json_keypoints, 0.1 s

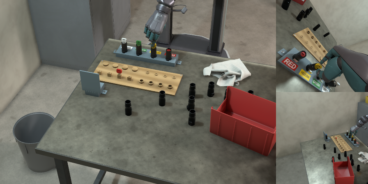R 706 10 89, 1 -26 -97, 100 -4 2, 7, tips 15 30 122, 15 67 123, 6 36 86, -9 31 77, -18 32 69. Base. Camera 2237 465 1192, -71 -25 -66, -31 95 -3
{"arm": {"points": [705.3, 40.3, 204.7, 692.8, 10.1, 88.4, 719.5, 9.1, 88.9], "thumb": [14.8, 30.1, 121.9], "index": [15.0, 67.3, 122.8], "middle": [6.5, 36.2, 85.9], "ring": [-8.5, 31.3, 77.4], "little": [-18.3, 31.5, 69.5]}, "base": [0.0, 0.0, 0.000]}

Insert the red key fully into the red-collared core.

{"arm": {"points": [713.6, 35.1, 226.9, 702.7, 4.8, 110.7, 725.9, 4.0, 111.1], "thumb": [14.8, 33.1, 121.9], "index": [14.9, 64.8, 123.0], "middle": [6.5, 36.6, 86.7], "ring": [-8.7, 31.4, 77.6], "little": [-18.3, 32.0, 70.9]}}
